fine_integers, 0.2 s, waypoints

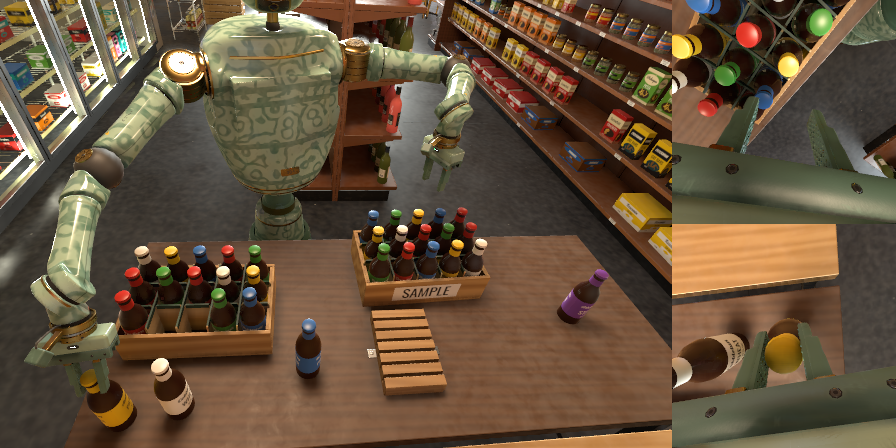R 585 -558 173, 39 -10 -91, -24 -97 0, 30. L 402 341 312, 0 0 -100, -100 -10 0, 52. Base. Camera 1049 -310 898, -66 35 -66, 42 90 6
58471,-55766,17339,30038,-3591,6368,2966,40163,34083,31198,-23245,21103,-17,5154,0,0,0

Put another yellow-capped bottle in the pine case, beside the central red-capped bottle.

58411,-55547,23211,30333,-2355,6431,1933,40174,34092,31105,-23248,21107,-12,5154,-2,-45,1
